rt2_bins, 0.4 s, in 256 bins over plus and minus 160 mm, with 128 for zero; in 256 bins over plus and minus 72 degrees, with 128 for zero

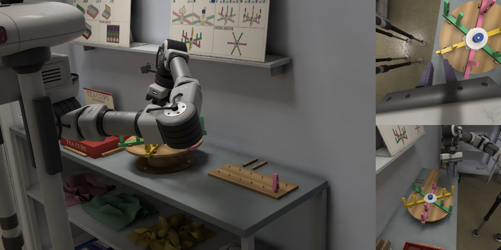R 550 -12 203, -16 33 -93, 93 36 -3, 26. Base. Camera -351 -1126 642, 65 70 -31, 71 -70 -7

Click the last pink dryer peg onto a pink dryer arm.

0 157 55 140 114 128 79 195 128 128 128
